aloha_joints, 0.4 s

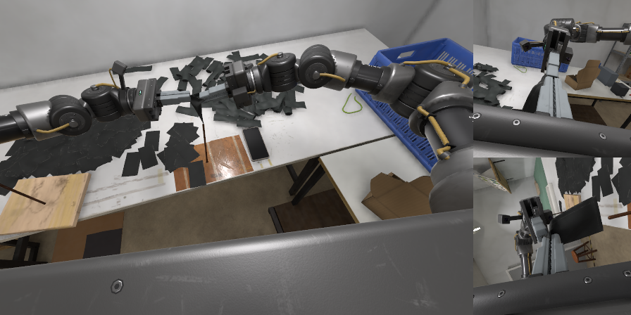R joints 75 34 -83 103 -22 18 -18, 527 28 307, -1 97 -26, 0 -26 -97, 2. L joints 78 47 -103 102 11 35 -105, 527 78 314, 1 -100 0, -100 -1 1, 1. Torso joints 734. Base. Camera 117 -8 664, 51 -6 -86, -12 -99 0
[1.369, 0.826, -1.794, 1.788, 0.188, 0.606, -1.824, 0.01, 1.313, 0.592, -1.448, 1.791, -0.381, 0.310, -0.319, 0.01, 0.734, 0.000, 0.000, 0.000]

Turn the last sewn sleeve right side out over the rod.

[1.275, 0.794, -1.807, 1.713, 0.212, 0.656, -1.823, 0.00, 1.229, 0.576, -1.473, 1.731, -0.367, 0.343, -0.344, 0.00, 0.735, 0.000, 0.000, 0.000]
